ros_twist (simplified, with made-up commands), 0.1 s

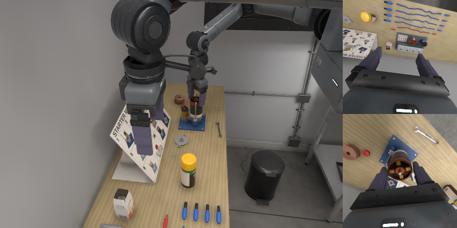R 472 -304 141, 0 0 -100, -72 69 0, 69. L 518 322 479, 0 0 -100, 0 100 0, 94. Base. Camera 407 676 797, 15 -78 -60, -99 -17 -3

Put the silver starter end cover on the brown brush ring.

right_twist: {linear: {x: -0.001, y: -0.001, z: 0.059}, angular: {x: 0.00, y: 0.00, z: 0.00}}
right_gripper: {position: 0.077}
left_twist: {linear: {x: 0.000, y: 0.000, z: 0.000}, angular: {x: 0.00, y: 0.00, z: 0.00}}
left_gripper: {position: 0.094}
cmd_vel: {linear: {x: 0.000, y: 0.000}, angular: {z: 0.00}}
